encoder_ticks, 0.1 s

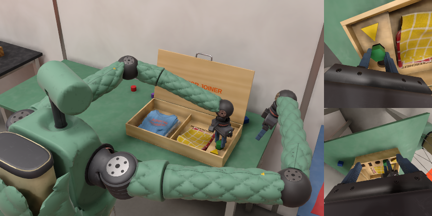R joints 109 72 -107 94 114 -84 -72, 751 -543 212, -1 34 -94, -100 -3 0, 100. L joints 101 -10 -110 75 106 -72 53, 717 -360 84, 0 0 -100, 47 89 0, 37. Torso joints 601. Base. Camera -533 -788 1172, 70 44 -56, 52 -85 0
3290,2870,832,3113,3347,1090,1226,100,3197,1934,801,2897,3256,1224,2647,37,601,0,0,2048

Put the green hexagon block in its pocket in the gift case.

3290,2870,832,3113,3347,1090,1226,100,3196,1934,801,2898,3255,1226,2648,34,601,0,0,2048
